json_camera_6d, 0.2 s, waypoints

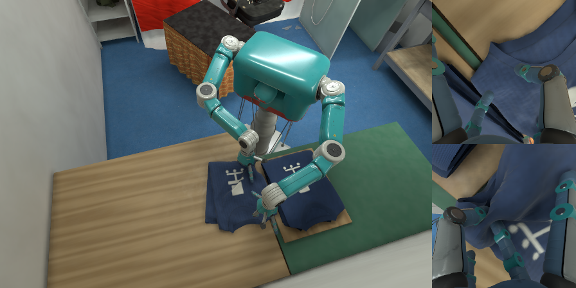R 144 113 1206, 3 61 79, -95 26 -17, 4, tips 0 -32 122, 85 0 117, 0 -15 117, -76 0 122. L 204 293 1050, -1 52 86, -90 37 -23, 44, tips 0 28 123, 96 0 108, 0 -30 123, -93 0 111. Base. Camera 1132, 0 -50 -86
{"right": {"position": [0.144, 0.113, 1.206], "rotation": [0.311, 0.744, -0.591, -0.950, 0.261, -0.171], "gripper": 0.004, "thumb": [0.000, -0.032, 0.122], "index": [0.085, 0.000, 0.117], "middle": [0.000, -0.015, 0.117], "ring": [-0.076, 0.000, 0.122]}, "left": {"position": [0.204, 0.293, 1.050], "rotation": [0.437, 0.773, -0.460, -0.899, 0.370, -0.233], "gripper": 0.044, "thumb": [0.000, 0.028, 0.123], "index": [0.096, 0.000, 0.108], "middle": [0.000, -0.030, 0.123], "ring": [-0.093, 0.000, 0.111]}, "base": [0.000, 0.000, 0.000]}

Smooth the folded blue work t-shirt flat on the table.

{"right": {"position": [0.144, 0.113, 1.207], "rotation": [0.312, 0.744, -0.591, -0.950, 0.261, -0.172], "gripper": 0.000, "thumb": [0.000, 0.001, 0.104], "index": [0.086, 0.000, 0.117], "middle": [0.000, -0.043, 0.082], "ring": [-0.075, 0.000, 0.122]}, "left": {"position": [0.183, 0.281, 1.058], "rotation": [0.414, 0.781, -0.467, -0.910, 0.344, -0.230], "gripper": 0.024, "thumb": [0.000, 0.016, 0.123], "index": [0.096, 0.000, 0.108], "middle": [0.000, -0.019, 0.123], "ring": [-0.097, 0.000, 0.108]}, "base": [0.000, 0.000, 0.000]}
